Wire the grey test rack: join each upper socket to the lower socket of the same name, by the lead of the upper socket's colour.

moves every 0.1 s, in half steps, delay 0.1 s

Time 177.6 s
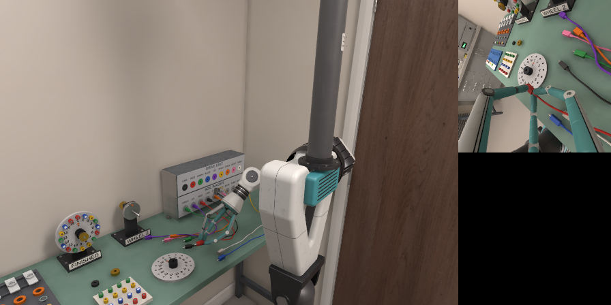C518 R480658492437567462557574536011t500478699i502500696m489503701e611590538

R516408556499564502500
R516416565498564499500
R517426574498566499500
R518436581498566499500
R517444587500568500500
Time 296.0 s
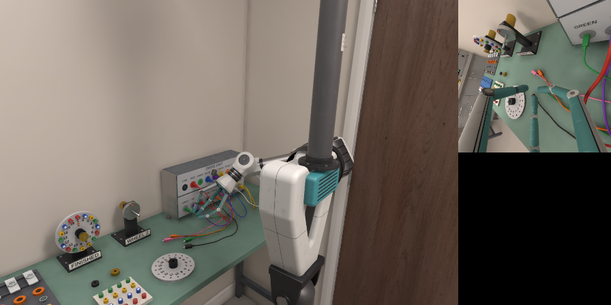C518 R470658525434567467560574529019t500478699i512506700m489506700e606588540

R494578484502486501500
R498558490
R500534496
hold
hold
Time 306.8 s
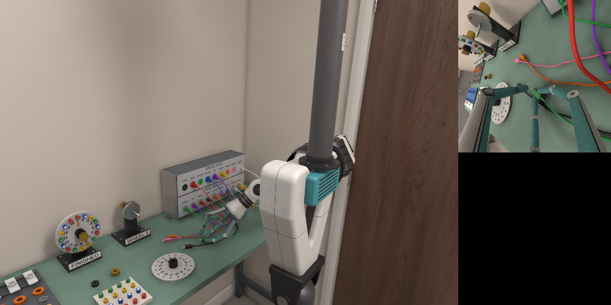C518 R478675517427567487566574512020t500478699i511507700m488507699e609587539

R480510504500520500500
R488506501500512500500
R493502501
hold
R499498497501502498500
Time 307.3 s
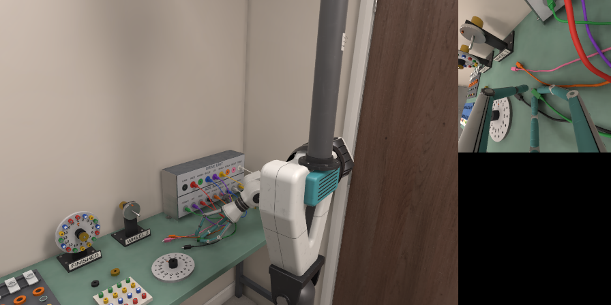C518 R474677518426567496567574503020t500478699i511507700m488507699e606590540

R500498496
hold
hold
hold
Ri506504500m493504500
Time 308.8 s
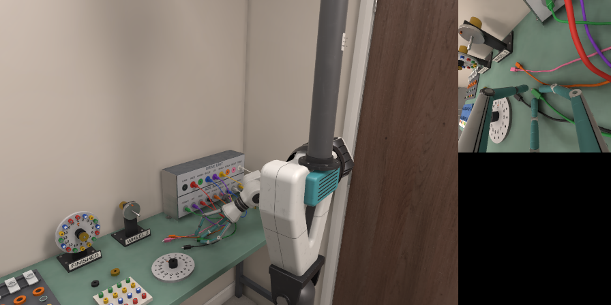C518 R474677518426567497567574502027t500478699i516510700m483510699e606590540

hold
Ri501500500
hold
hold
R500500496
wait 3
R507484494
R515472496
R530466496
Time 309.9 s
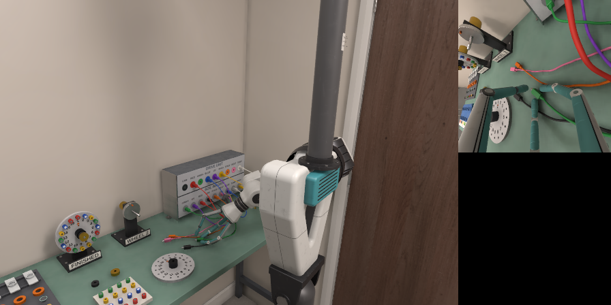C518 R475676518426567497567574502028t500478699i517510700m483510699e607589540

R543470498501500503500
R546480497
R541488497
R527492495
R513496495
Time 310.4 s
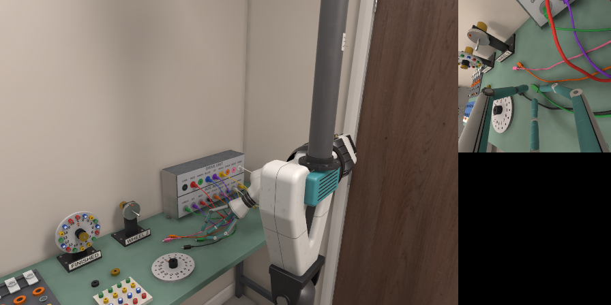C518 R482672518425567497567575502028t500478699i517510700m483510699e615584537

hold
hold
hold
Ri494497500m506497500
hold
Rm505497500
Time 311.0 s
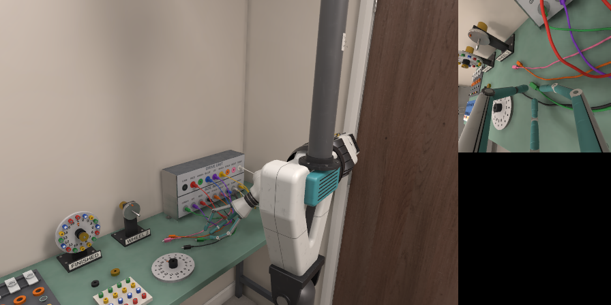C518 R483672518425567497566575503027t500478699i516509700m484510699e615584537

hold
hold
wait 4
R491506496501492498500
R482514496501488498500
R475520497501484498500
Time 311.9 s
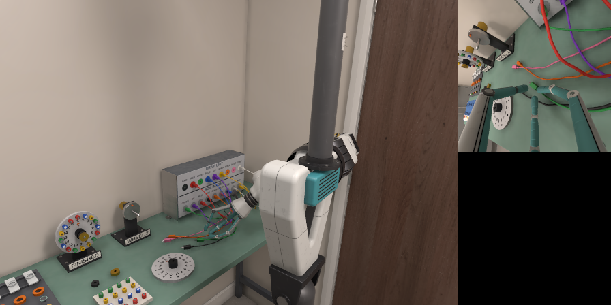C518 R483672518426567496567574504019t500478699i511507700m489507699e614584537

R477526498500486500500
R479524497
R485524495
R487518494
R488514492
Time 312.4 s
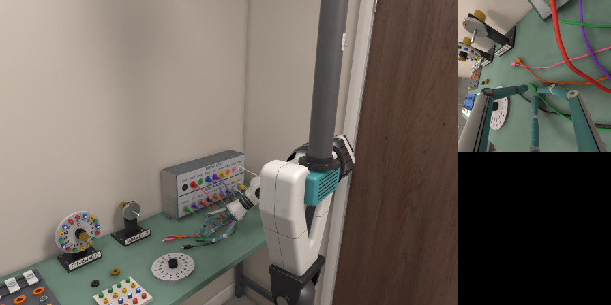C518 R479677518426567490566574509019t500478699i511507700m489507699e609587539

hold
hold
Ri501503500m499502501
Ri502505500m498503502
Ri503506501m498504503
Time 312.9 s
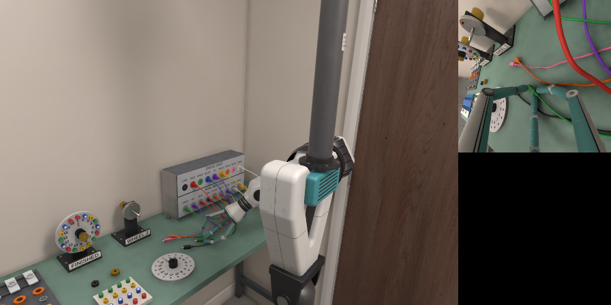C518 R478679518426567490566574509018t500478699i511505699m489505699e608588539

Ri503507502m497506503
Ri504508503m496507503
Ri492499501m511498499
Ri492499501m512497498
Ri492498500m514496496
Ri488497497m515495494
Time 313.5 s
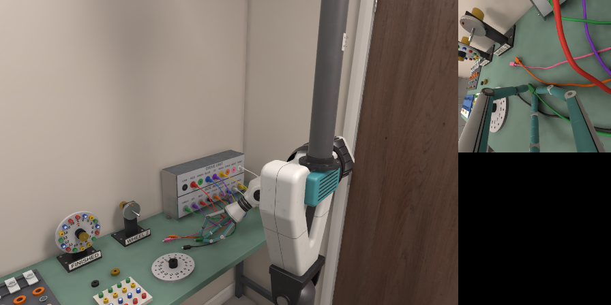C518 R478678518426567490566574509013t500478699i509504700m493504700e608588539

Ri484497495
Ri483498494m515496494
Ri482500494m515498494
Ri481501494m516499494
Ri481502494m517500494
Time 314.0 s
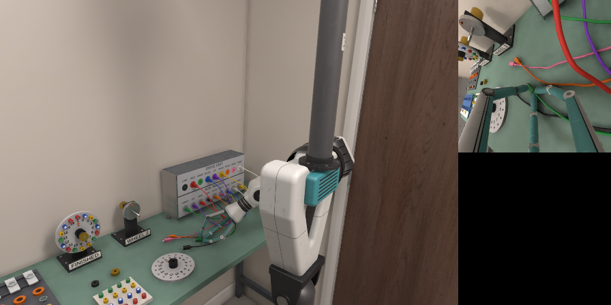C518 R478679518426567490566574509012t500478699i508502700m493502700e608588539

Rm518501494
hold
hold
R501480494m507498496
R500458496m510497494
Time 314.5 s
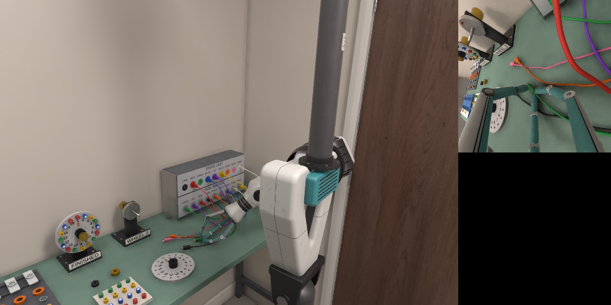C518 R477679518426567490566574509012t500478699i507503700m493503700e608588539

R499426497m512496493
R502402501i484499494m520494492
R504384506500506500500i483499494m524495491
R508372512500516500500i484498494m525501492
R511372518500532500500
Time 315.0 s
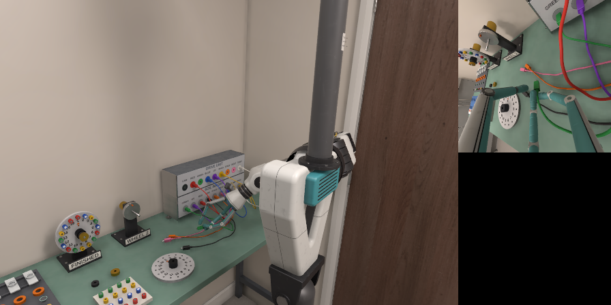C518 R478663520426567492567574507015t500478699i492509696m508497692e613583538

R517378530500546500500m486505507
R524390548502556501500
R519422544502546501500
hold
hold
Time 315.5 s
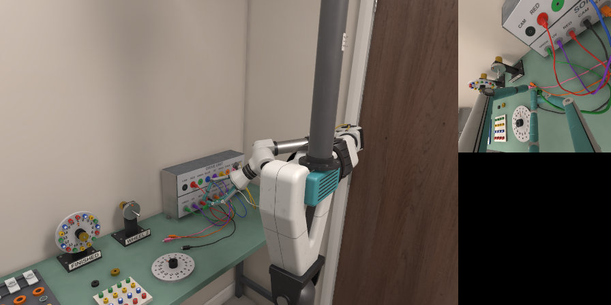C518 R482642528427567513566574488014t500478699i488510695m501497695e620575536

R501492503
hold
hold
hold
Ri523496505m488509504
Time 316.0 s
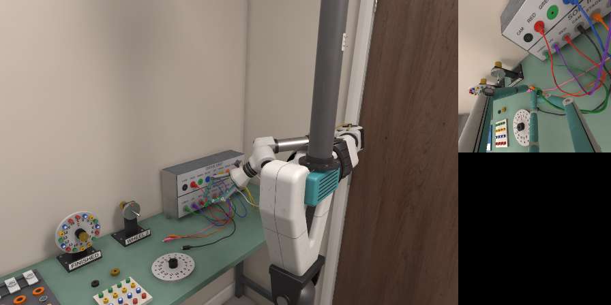C518 R482641530427567516565574486014t500478699i488511695m501497696e620575535

hold
hold
hold
Rm499501500
Ri501500500
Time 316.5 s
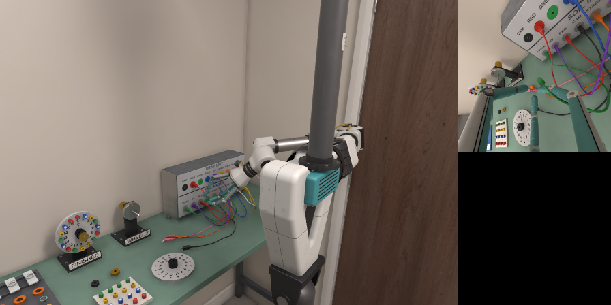C518 R482641530427567516565574486018t500478699i511507700m489506699e620575535

hold
hold
hold
hold
R503482497
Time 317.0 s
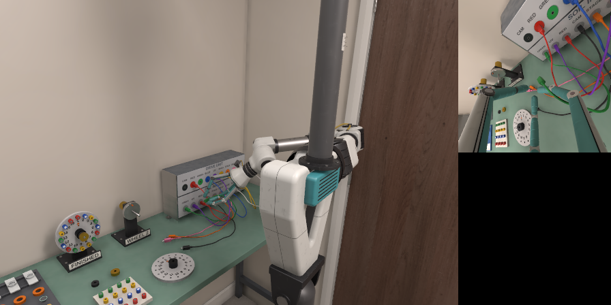C518 R482641530427567516565574486019t500478699i511507700m489506699e620575535

R509466495
R522458495500502496500
R534464494498504490500
R538476493493510477500
R537488495490516465500
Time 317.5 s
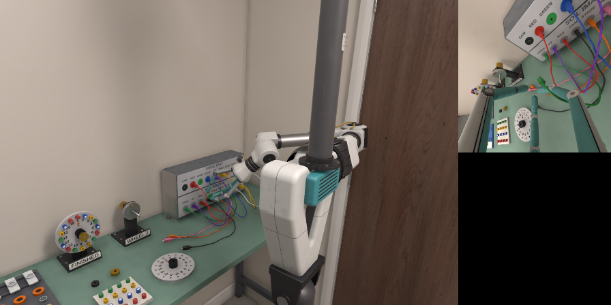C518 R486635530430569516567572485019t500478699i511507700m489506699e623573534

R536500494485522451500
R537508495481526441500
R537512495479528440500
R536512494479524444500
R531512494484520458500
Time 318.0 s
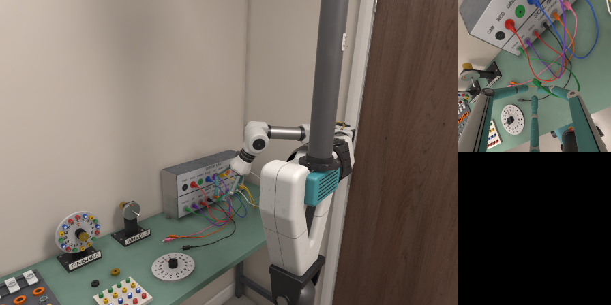C518 R496638529463592515584540464019t500478699i511507700m489506699e608575541

R526512496489514471500
R518508495495508482500
R511504496
hold
hold
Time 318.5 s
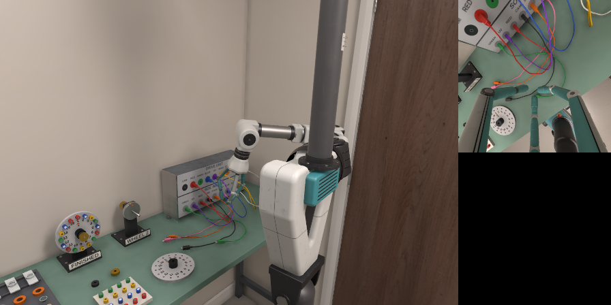C518 R500640529476596512586526457019t500478699i511507700m489506699e603576543

hold
hold
hold
R500488487500498500500
R500482476501494503500
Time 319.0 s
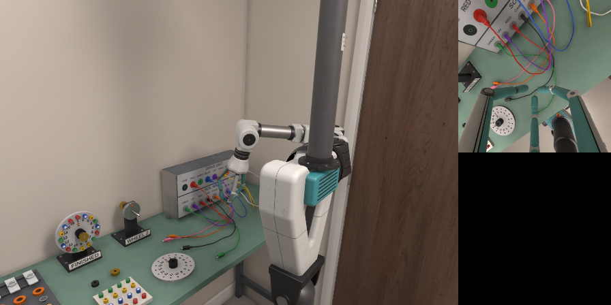C518 R501640529477597512587526457019t500478699i511507700m489506699e602576543

R504492462503484508500
R506508452505472513500
R509528447506456520500
R511540443505442527500
R511548443506432531500
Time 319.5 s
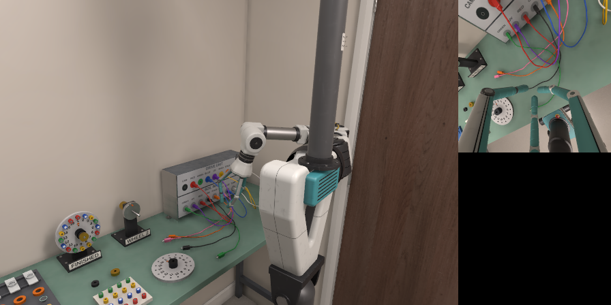C518 R501643520465593508591536477019t500478699i511507700m489506699e610576540

R512552444504428535500
R510556445499426535500
R511558448497428536500
R507558455493430534500
R504558462491432533500
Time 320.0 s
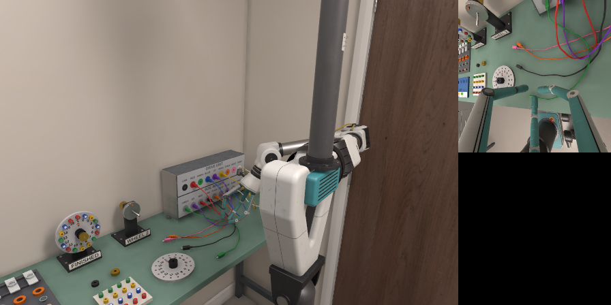C518 R502653509448584488583554517019t500478699i511507700m489506699e624574533

R502560468489434533500
R501562474488436532500
R499564478487444527500
R498562481488454521500
R499554484493470515500
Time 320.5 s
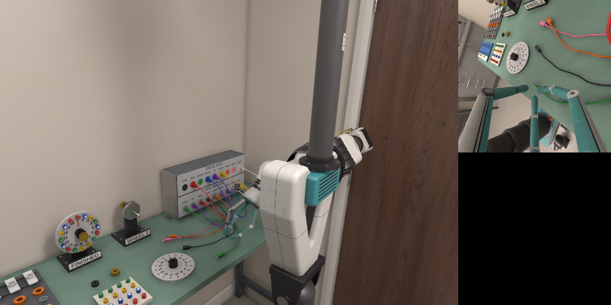C518 R502666501445570455555571543019t500478699i511507700m489506699e624579533

R500546487496482509500
R501530489
hold
hold
hold
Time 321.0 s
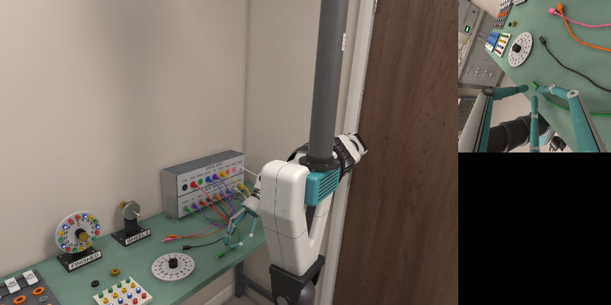C518 R502672499446567449548574546019t500478699i511507700m489506699e621583534

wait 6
R498496499
hold
hold
R499498497
hold
hold
R493508490e494502504
